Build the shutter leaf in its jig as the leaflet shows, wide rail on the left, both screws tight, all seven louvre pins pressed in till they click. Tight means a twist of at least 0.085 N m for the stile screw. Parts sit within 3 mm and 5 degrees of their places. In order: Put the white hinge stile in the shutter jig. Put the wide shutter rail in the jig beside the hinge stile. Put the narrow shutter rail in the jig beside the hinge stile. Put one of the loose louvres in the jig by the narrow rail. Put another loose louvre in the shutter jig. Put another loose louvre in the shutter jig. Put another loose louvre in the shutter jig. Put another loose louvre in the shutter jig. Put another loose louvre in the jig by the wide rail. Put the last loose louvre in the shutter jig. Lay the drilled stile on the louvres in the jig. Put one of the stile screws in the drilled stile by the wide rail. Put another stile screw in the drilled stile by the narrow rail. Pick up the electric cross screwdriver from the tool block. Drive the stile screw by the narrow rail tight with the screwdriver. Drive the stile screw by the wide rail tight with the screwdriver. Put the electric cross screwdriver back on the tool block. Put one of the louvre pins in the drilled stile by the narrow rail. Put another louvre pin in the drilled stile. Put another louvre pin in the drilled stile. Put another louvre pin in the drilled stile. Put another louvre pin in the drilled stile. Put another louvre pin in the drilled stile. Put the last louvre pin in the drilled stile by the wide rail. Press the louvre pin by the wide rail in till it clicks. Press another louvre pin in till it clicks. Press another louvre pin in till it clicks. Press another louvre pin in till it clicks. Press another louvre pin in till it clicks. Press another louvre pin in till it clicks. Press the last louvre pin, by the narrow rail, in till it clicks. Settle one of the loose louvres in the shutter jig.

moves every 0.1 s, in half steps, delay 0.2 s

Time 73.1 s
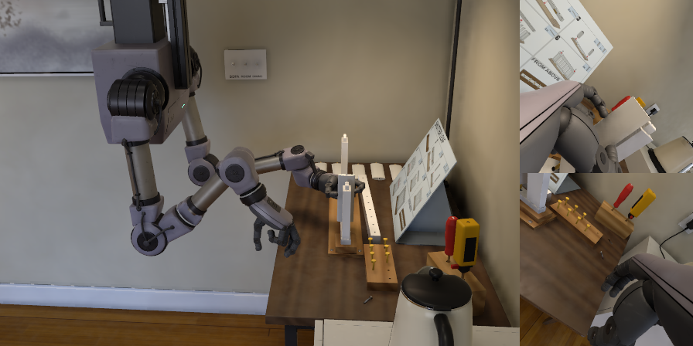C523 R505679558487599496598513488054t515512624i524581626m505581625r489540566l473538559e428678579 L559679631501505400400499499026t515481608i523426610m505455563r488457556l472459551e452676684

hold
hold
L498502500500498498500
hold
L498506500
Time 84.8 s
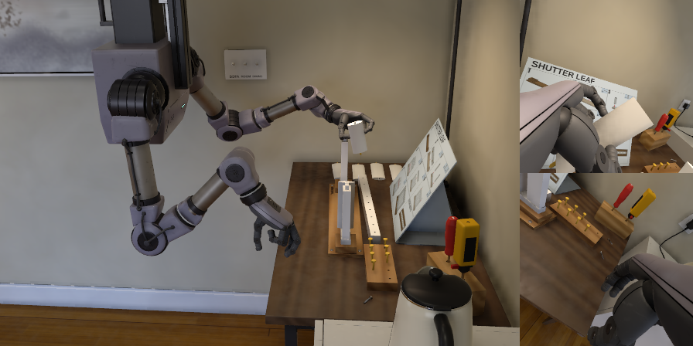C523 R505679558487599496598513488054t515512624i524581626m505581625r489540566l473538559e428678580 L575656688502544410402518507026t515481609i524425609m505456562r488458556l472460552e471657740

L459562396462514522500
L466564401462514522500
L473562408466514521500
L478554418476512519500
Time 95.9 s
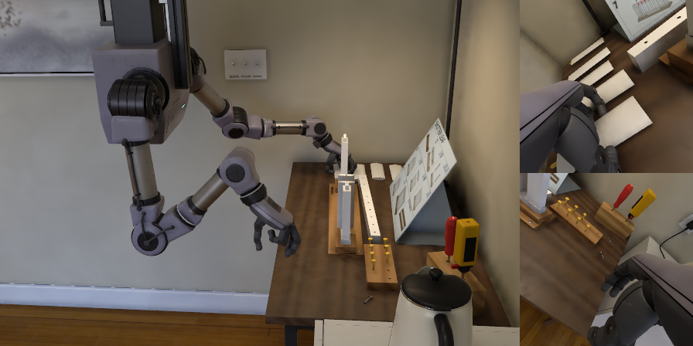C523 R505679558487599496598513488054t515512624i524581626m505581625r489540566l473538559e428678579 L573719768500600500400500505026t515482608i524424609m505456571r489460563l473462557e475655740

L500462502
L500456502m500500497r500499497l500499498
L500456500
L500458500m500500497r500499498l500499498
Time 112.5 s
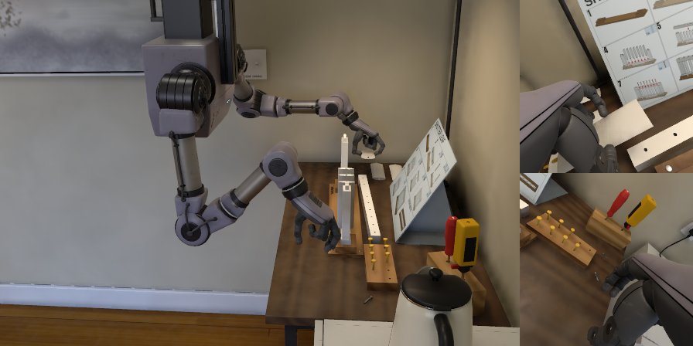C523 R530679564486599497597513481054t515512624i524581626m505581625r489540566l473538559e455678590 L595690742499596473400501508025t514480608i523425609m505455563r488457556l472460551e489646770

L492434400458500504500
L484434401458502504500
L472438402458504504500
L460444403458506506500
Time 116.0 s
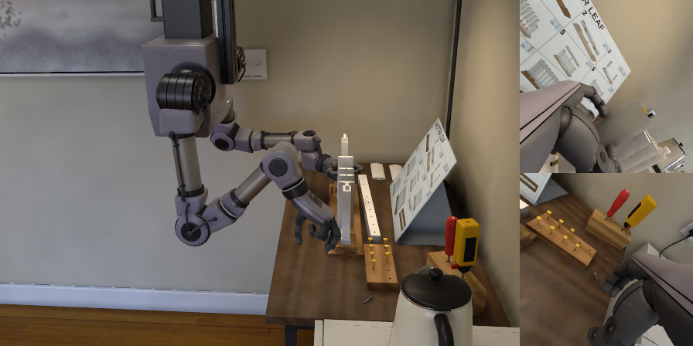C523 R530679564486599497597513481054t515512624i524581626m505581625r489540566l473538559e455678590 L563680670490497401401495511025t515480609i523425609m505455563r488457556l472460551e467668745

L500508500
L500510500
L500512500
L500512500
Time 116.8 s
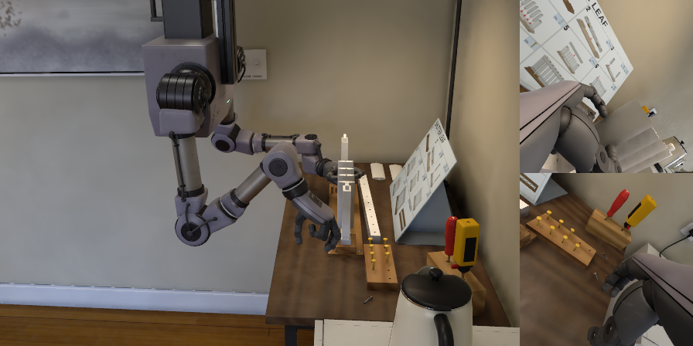C523 R530679563486599497597513481054t515512624i524581626m505581625r489540566l473538559e455678590 L564683670489497401401495511025t515480609i523425609m505455563r488457556l472460551e467669743

hold
hold
Lt500496499i500504499
Lt499500500i500500501
Lt500501500i500499500
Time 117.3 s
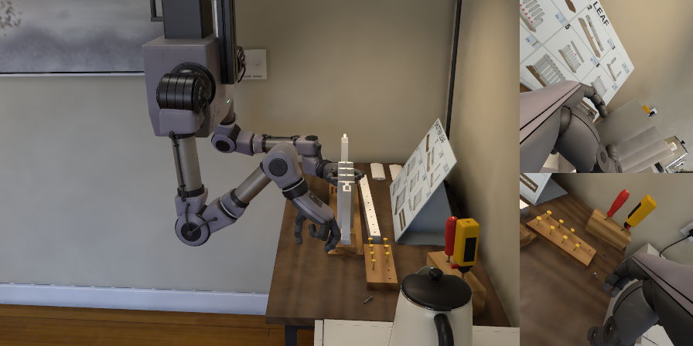C523 R530679564486599497597513481054t515512624i524581626m505581625r489540566l473538559e455678590 L564684670489497401401495511025t516480609i523425609m505455563r488457556l472460551e467669743

hold
Lt500502500i500499499
Lt500504500i500497501m500501502r500501502l500501502
Lt500507504i501494506m500501506r500501505l500501504
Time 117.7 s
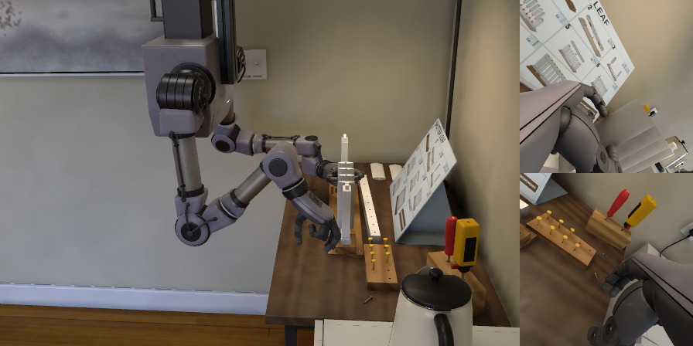C523 R530679563486599497597513481054t515512624i524581626m505581625r489540566l473538559e455678590 L563685670489497401401495511026t516481609i524424610m505455563r488457556l472460551e467669743

Li500496505m500500507r500503506l500501504
Lm500500506r500502506l500501505
Lm500500506r500501505l500501504
L501500510l500501504
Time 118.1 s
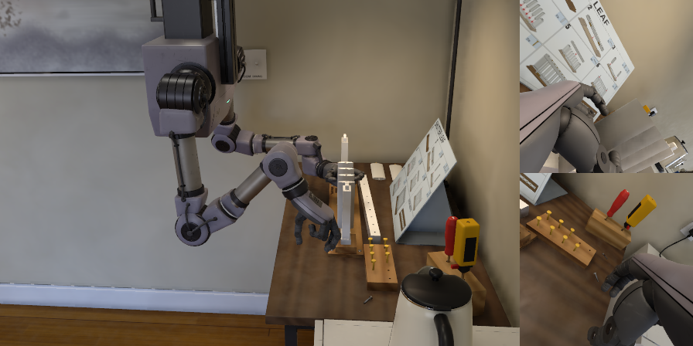C523 R530679563486599497597513481054t515512624i524581626m505581625r489540566l473538559e455678590 L564685670489497401401495511036t516488613i524419615m505456569r489460561l473461555e467669743

L505500530r500500502
L503492550502500500500m500500501
L496476561506502497500r500500501
L485450548513508493500
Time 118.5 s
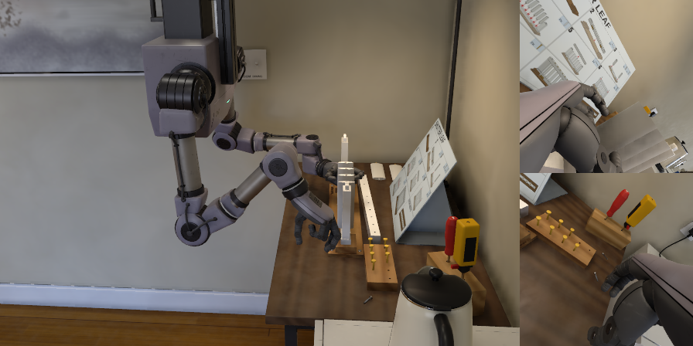C523 R530679563486599497597513481054t515512624i524581626m505581625r489540566l473538559e455678590 L564685674489497401401495511036t516488613i524419615m505456574r489460565l473462559e468667746

L472416519521514490500
L478394500529522487500
L498382500537528484500
L534404519543524484500
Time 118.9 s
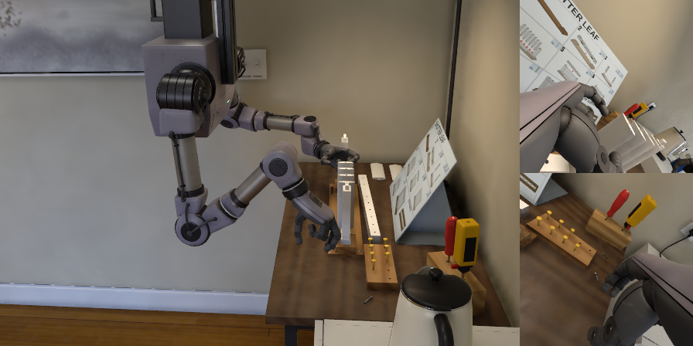C523 R530679563486599497597513481054t515512624i524581626m505581625r489540566l473538559e455678590 L560671682482511402402498518036t516488613i524419615m505456574r489460566l473462559e471653765

L566434542546516481500
L582474560547506483500
L590504571545496485500
L586526576541490488500
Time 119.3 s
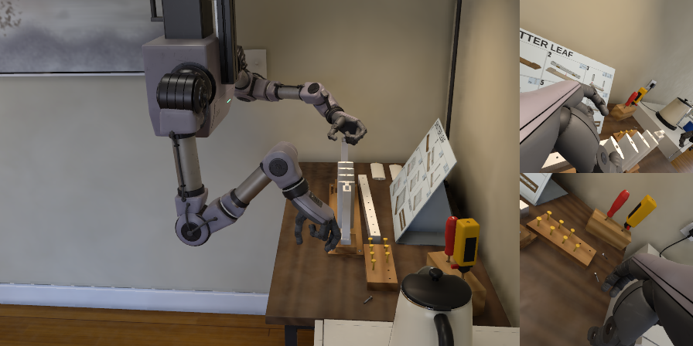C523 R530679564487599497597513481054t515512624i524581626m505581625r489540566l473538559e455678590 L568655689472544415406502533036t516488613i524419615m505456574r489460566l473462559e486633779

L580540578537488488500
L574550581537488490500
L564560582535488492500
L557566585538488494500
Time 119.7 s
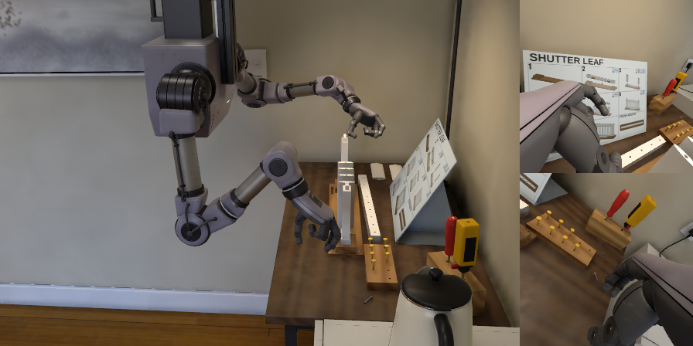C523 R530679563487599497597513481054t515512624i524581626m505581625r489540566l473538559e455678590 L586662705481569430404501527036t516488613i524419615m505456574r489460566l473462559e494638774

L549570586538490494500
L543574588538492494500
L535576589538492494500
L529576592538494494500
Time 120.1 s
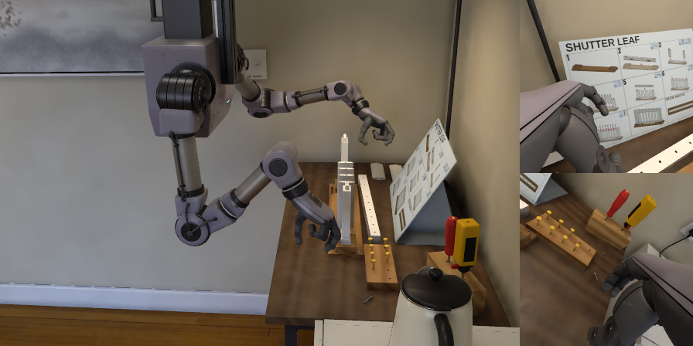C523 R530679563487599497597513481054t515512624i524581626m505581625r489540566l473538559e455678590 L598675724489586450402499520036t516488613i524419615m505456574r489460566l473462559e499645767

L525576592537496492500
L523572588537496492500
L519570585536496494500
L513564573532498495500
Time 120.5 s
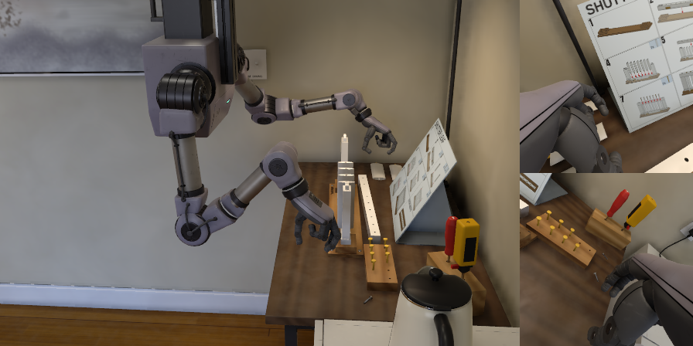C523 R530679564487599497597513481054t515512624i524581626m505581625r489540566l473538559e455678590 L605691745495596474401499515036t516488613i524419615m505456574r489460566l473462559e502650761

L510554561528498495500
L507542546520498496500
L505530528514500497500
L502518516508500499500
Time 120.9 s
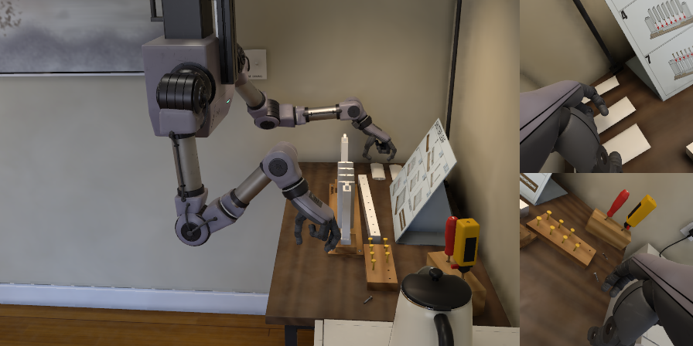C523 R530679564486599497597513481054t515512624i524581626m505581625r489540566l473538559e455678590 L608702761499600494401500513036t516488613i524419615m505456574r489460566l473462559e504653757

L501512510506500499500
L501506506
L500504502
hold
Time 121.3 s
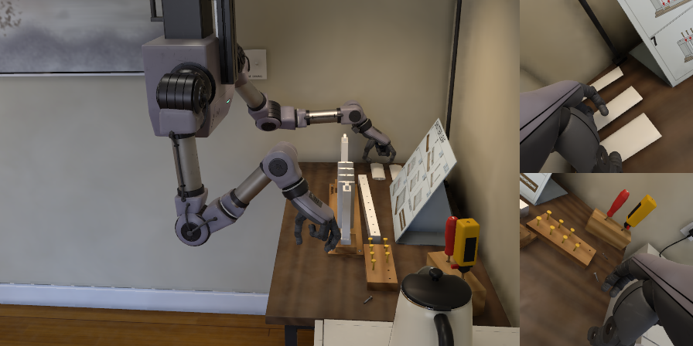C523 R530679564486599497597513481054t515512624i524581626m505581625r489540566l473538559e455678590 L609705765500600500401500513036t516488613i524419615m505456574r489460566l473462559e505654755

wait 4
L498500498
hold
hold
hold
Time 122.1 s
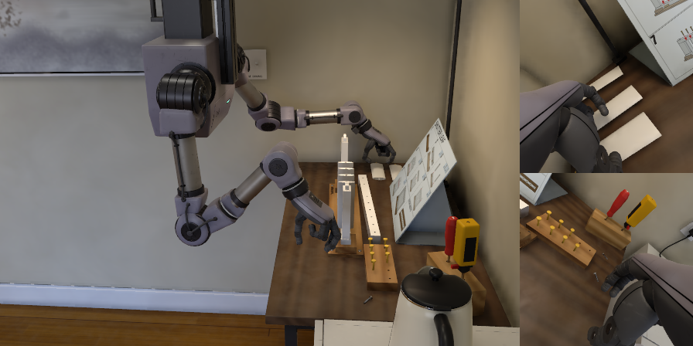C523 R530679563486599497597513481054t515512624i524581626m505581625r489540566l473538559e455678590 L609706764500600500401500513036t516488613i524419615m505456574r489460566l473462559e505654755

L502514502500498500500
L504528502
L504538500
L502538500
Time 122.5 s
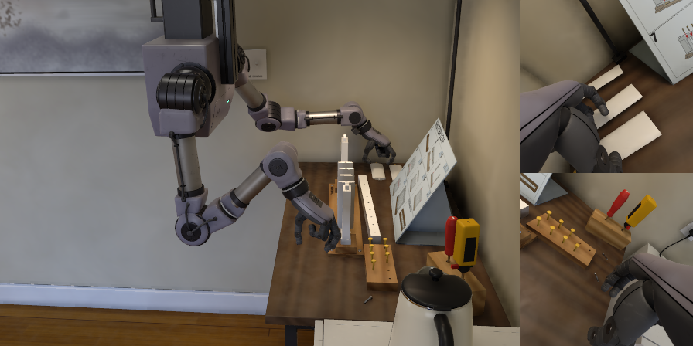C523 R530679564486599497597513481054t515512624i524581626m505581625r489540566l473538559e455678590 L609708765500600500401500512036t516488613i524419615m505456574r489460566l473462559e505654754

L500534500500498500500
L500530500
L500524500
L500518500
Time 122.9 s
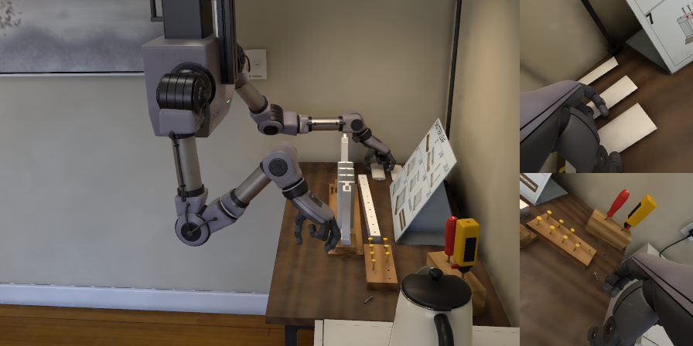C523 R530679564486599497597513481054t515512624i524581626m505581625r489540566l473538559e455678590 L609715765500600500401500511036t516488613i524419615m505456574r489460566l473462559e507656750

hold
Lt499500500i500499500
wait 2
L498510498t499496496i500503496
L498514498t500494496i500505496
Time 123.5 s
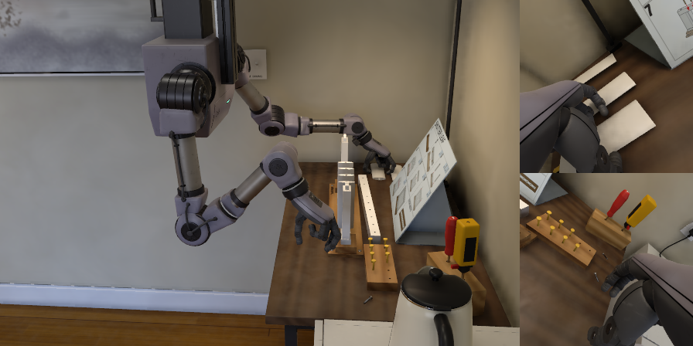C523 R530679564486599497597513481054t515512624i524581626m505581625r489540566l473538559e455678590 L610717765500600500401500512035t516488613i524420614m505456574r489460566l473462559e508657749

L498514498
L498510498t500496499i500505499
L496510500t500497500i500501500
Lt500494499i500504499m500500499r500500498l500500499
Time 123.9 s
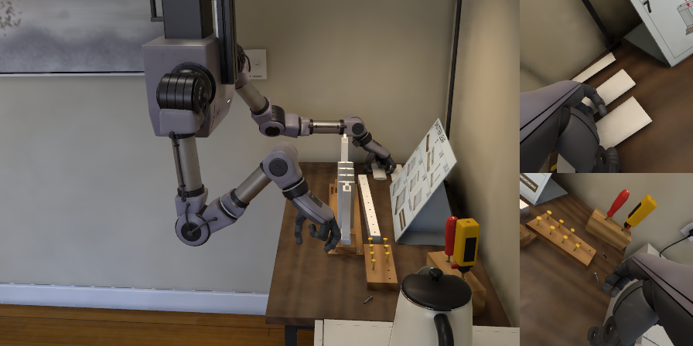C523 R530679564486599497597513481054t515512624i524581626m505581625r489540566l473538559e455678590 L610719765500600500401500511029t516483609i524423609m505456574r489460566l473462559e508657748

Lt500490499i499506499m500500497r500500497l500500497
L496508498t500490499i499507499
L496498498m500500497r500500497
L496488498m500500497r500500497l500500498
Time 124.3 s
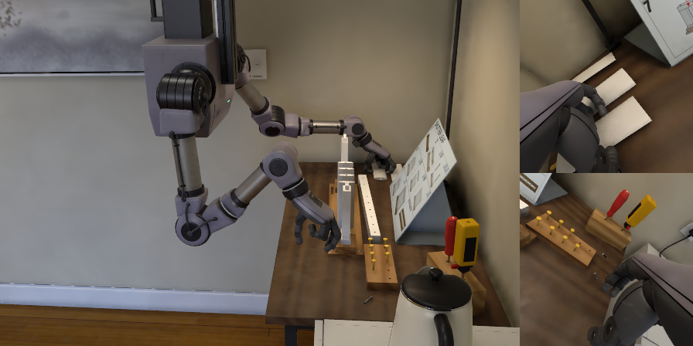C523 R530679564487599497597513481054t515512624i524581626m505581625r489540566l473538559e455678590 L610719765501600500401501511027t516482608i524424609m505456573r489460564l473462558e508657748

L498474500t501493499i499508498m500500497l500500498
L500464500m500500497r500500497l500500498
L502456500m500500497l500499498
L500454500m500500497r500499497l500499498
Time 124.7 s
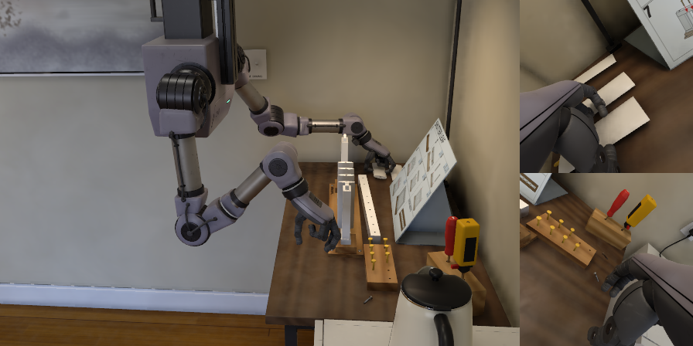C523 R530679563486599497597513481054t515512624i524581626m505581625r489540566l473538559e455678590 L609716765500600500401500511025t515480608i524424610m505456569r489460561l473462555e507657750

L500458500
L500466502m500500497r500499498l500499498
L500480500
hold
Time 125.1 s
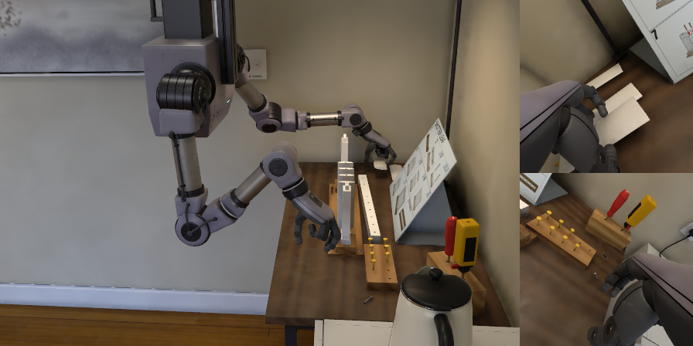C523 R530679564486599497597513481054t515512624i524581626m505581625r489540566l473538559e455678590 L609707765500600500401500511025t515480608i524424610m505456565r488459558l473461553e506655754

Lt502494499m500499499r500499499l500499499
hold
hold
hold
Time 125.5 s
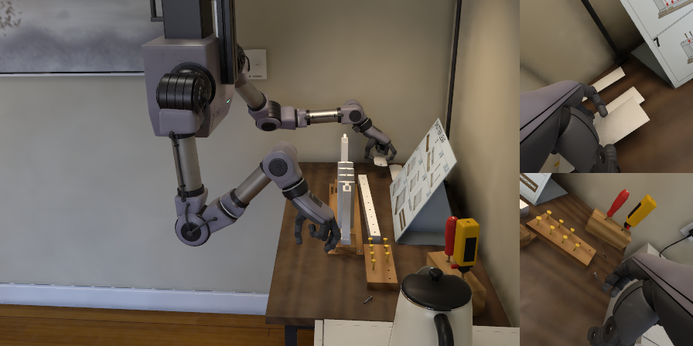C523 R530679563486599497597513481054t515512624i524581626m505581625r489540566l473538559e455678590 L609705765500600500401500511025t515480608i524424610m505456563r488459556l472460551e505654755

L494484480492502503500
L488466459482504504500
L484450443472506505500
L481440432466506505500
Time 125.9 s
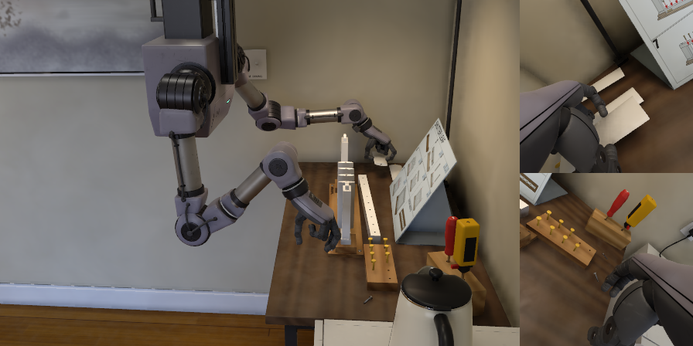C523 R530679563486599497597513481054t515512624i524581626m505581625r489540566l473538559e455678590 L609703763499600498401500512025t515480608i524424610m505455562r488458556l472459551e505654755

L478432422460506506500
L474426416459508508500
L469422415457508508500
L469420415455508509500
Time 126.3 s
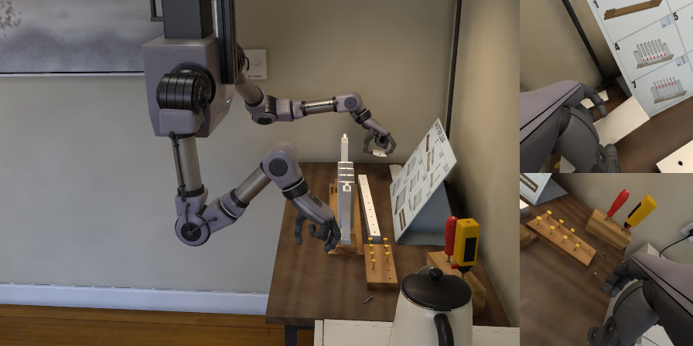C523 R530679564486599497597513481054t515512624i524581626m505581625r489540566l473538559e455678590 L605691748496597475401500516025t515480608i524424610m505455562r488458556l472459551e502649762

L465422415457508508500
L459424416457508508500
L453430416459510510500
L449434417459510510500
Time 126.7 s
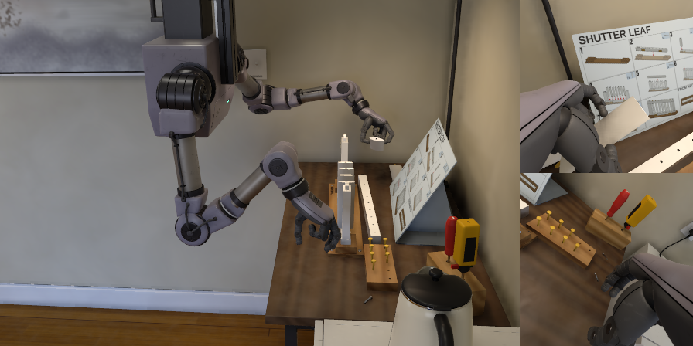C523 R530679564486599497597513481054t515512624i524581626m505581625r489540566l473538559e455678590 L598675729488585448402500522025t515480608i524424610m505455562r488458556l472459551e499641770

L443440415459510510500
L435448416461510512500
L427458415459510514500
L421466415457508516500
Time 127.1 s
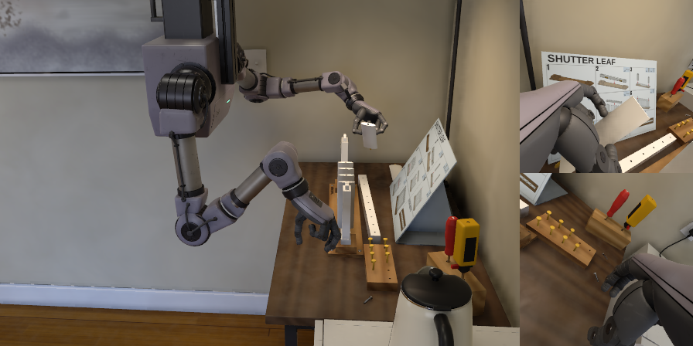C523 R530679563486599497597513481054t515512624i524581626m505581625r489540566l473538559e455678590 L587660710479566428404500529025t515480608i524424610m505455562r488458556l472459551e495632777

L416484420453502517500
L414504426451496517500
L428538447453480515500
L451568473459466512500
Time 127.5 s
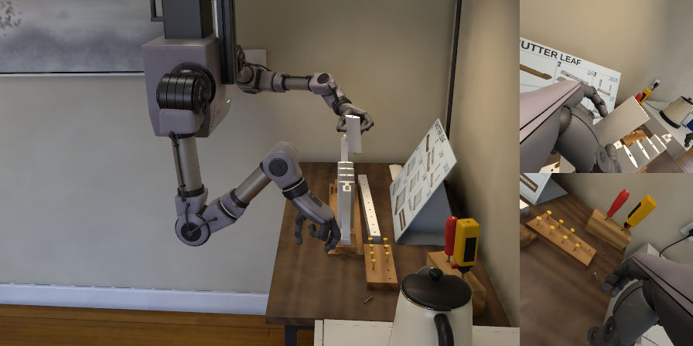C523 R530679564486599497597513481054t515512624i524581626m505581625r489540566l473538559e455678590 L570652692469538413406500534025t515480608i524424610m505455562r488458556l472459551e490626782

L486590501471462507500
L516594519482464504500
L525582514492472501500
L520562498496480500500
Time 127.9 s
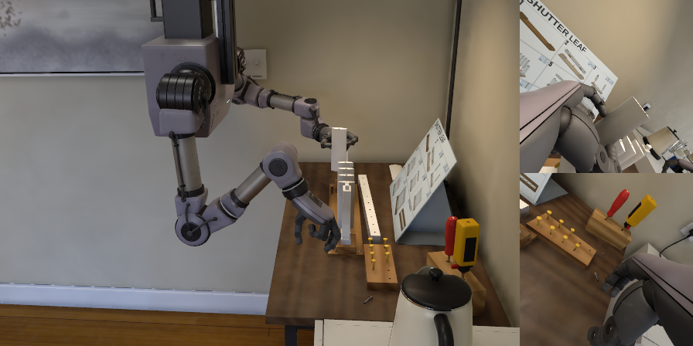C523 R530679564486599497597513481054t515512624i524581626m505581625r489540566l473538559e455678590 L560663685486509401401499514025t515480608i524424610m505455562r488458556l472459551e476638777

L511540485
L502518482
L499508486
L499504492
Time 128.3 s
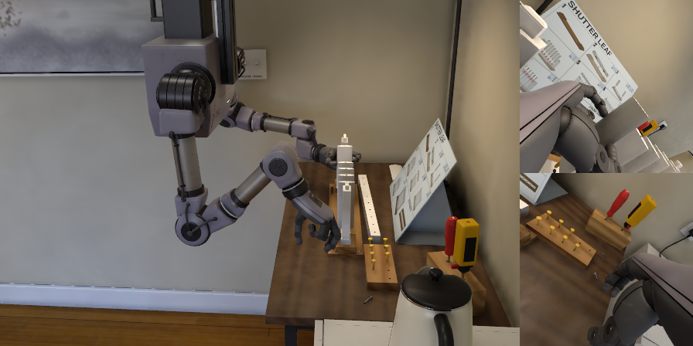C523 R530679563486599497597513481054t515512624i524581626m505581625r489540566l473538559e455678591 L565677685501504400400499499025t515480608i524424610m505455562r488458556l472459551e468654764

L500502496
L500500498
hold
hold
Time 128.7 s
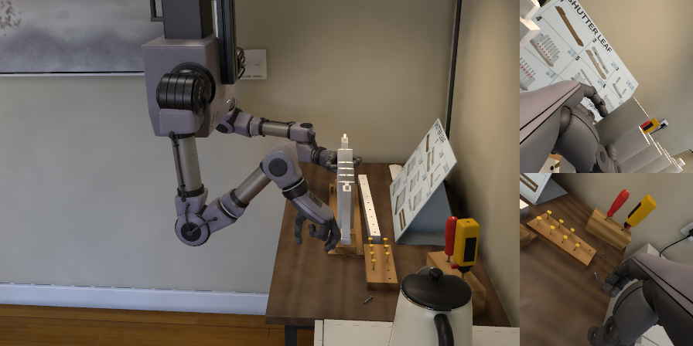C523 R530679563486599497597513481054t515512624i524581626m505581625r489540566l473538559e455678590 L565678683501504400400499499025t515480608i524424610m505455562r488458556l472459551e467657761

L500500500500498500500
L502502502
L502504502
L500506500
L500508500
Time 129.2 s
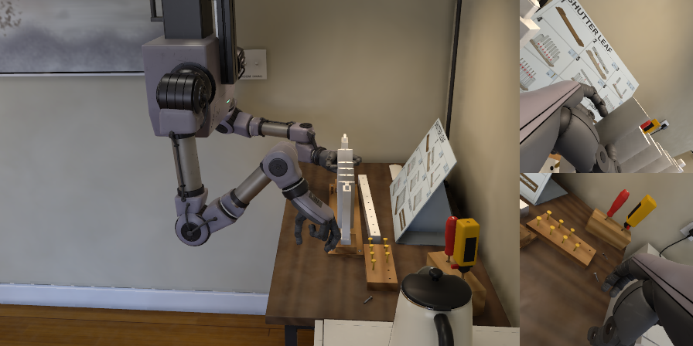C523 R530679563486599497597513481054t515512624i524581626m505581625r489540566l473538559e455678590 L565678683502504400400499498025t515480608i524424610m505455562r488458556l472459551e466657761

hold
Li499509497r500499500
hold
hold
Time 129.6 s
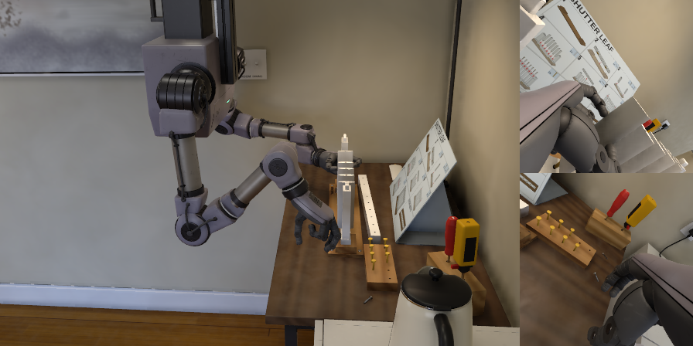C523 R530679563486599497597513481054t515512624i524581626m505581625r489540566l473538559e455678590 L565680683502504400400499498025t515480608i524424610m505455562r488458556l472459551e466658760

hold
L500500498502498498500
L500502498
L500506500
L500508500
L500508500
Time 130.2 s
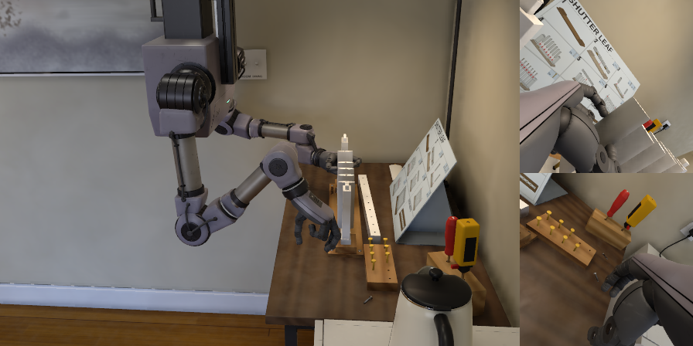C523 R530679563486599497597513481054t515512624i524581626m505581625r489540566l473538559e455678590 L565680683503505400400500497025t515480608i524425610m505455562r488457556l472459551e466658759

L500510500
L500512500
L500512500
L500510500
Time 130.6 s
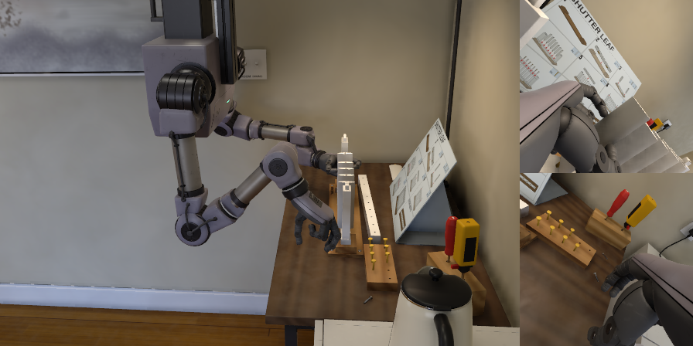C523 R530679563486599497597513481054t515512624i524581626m505581625r489540566l473538559e455678590 L565682683503505400400500497025t515480608i524425610m505455562r488457556l472459551e466659758

L500508500
L500506500
L500506500
hold
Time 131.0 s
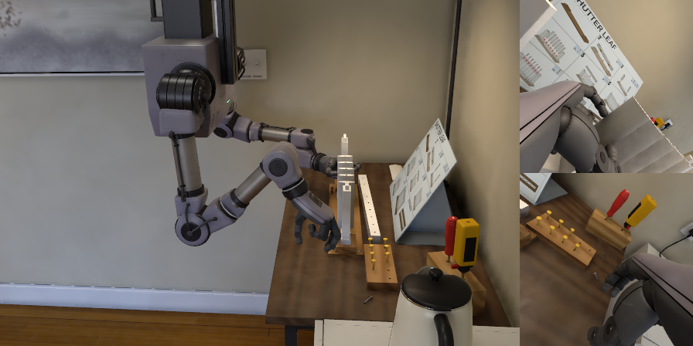C523 R530679563486599497597513481054t515512624i524581626m505581625r489540566l473538559e455678590 L565684683503505400400500497025t515480608i524425610m505455562r488457556l472459551e466660757

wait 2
Lt501497500i500504499
Lt499500500i500501500
Lt500501500i500499500
hold
Lt500501500i500499500
Lt500502500i500498501
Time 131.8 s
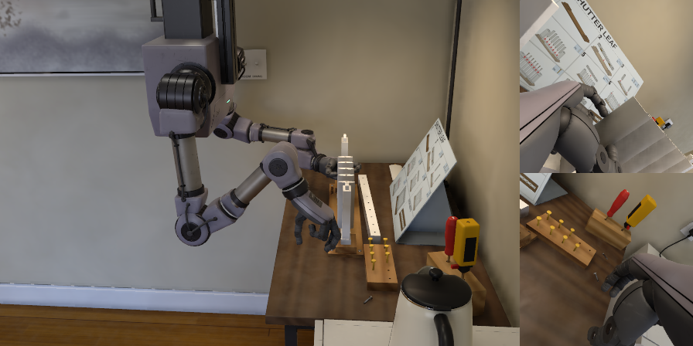C523 R530679564486599497597513481054t515512624i524581626m505581625r489540566l473538559e455678590 L565685683503505400400500497027t516481609i524424610m505455562r488457556l472459551e466660756

Lt500505504i500494506m500500501
Lt500506505i500496505m500501505r500502504l500501504
Li500498502m500502507r500503506
Lt500502501m500502507r500503507l500501504
L503492508m500500506r500501506l500501504
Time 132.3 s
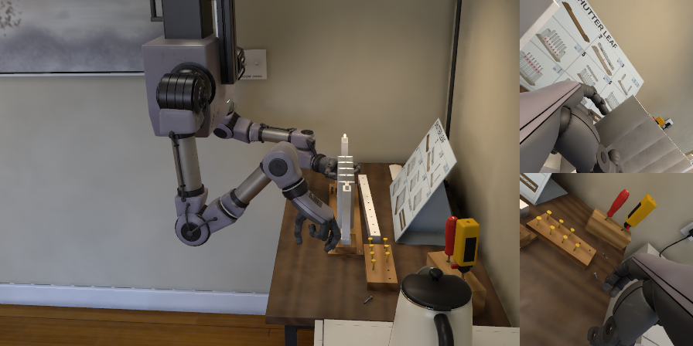C523 R530679563486599497597513481054t515512624i524581626m505581625r489540566l473538559e455678590 L565685683503505400400500497035t516487613i524418615m505456566r488458558l472460553e466660756

L504480524m500499504r500500504l500501504
L501460534498502502500m500499503l500501503
L497438530496504504500r500500501l500501502
L491418513493508507500
